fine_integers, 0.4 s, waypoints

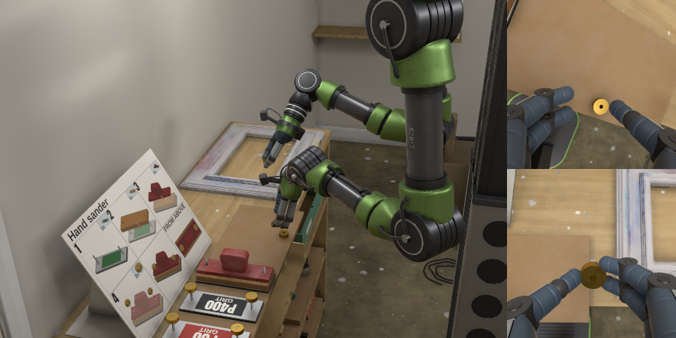R 461 -223 1025, 47 0 -88, 10 -99 6, 17, tips 0 -18 145, 12 16 146, -12 17 147. L 386 -39 962, 34 -10 -94, 30 -93 21, 36, tips 0 27 146, 12 -26 146, -12 -26 147. Base. Camera 36 1272 1781, 27 -85 -45, -96 -29 -3
46073,-22342,102477,30139,1772,7556,1718,0,-1779,14489,1152,1619,14631,-1151,1680,14683,38560,-3924,96179,28996,5017,4771,3599,0,2726,14601,1151,-2601,14631,-1151,-2565,14678,0,0,0

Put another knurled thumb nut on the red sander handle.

46076,-22360,102466,30141,1776,7556,214,0,-1175,14266,1151,1128,14432,-1151,881,14381,37171,-7739,95093,29023,3961,4411,3622,0,2719,14605,1151,-2528,14631,-1152,-2531,14641,-4,-1,-1
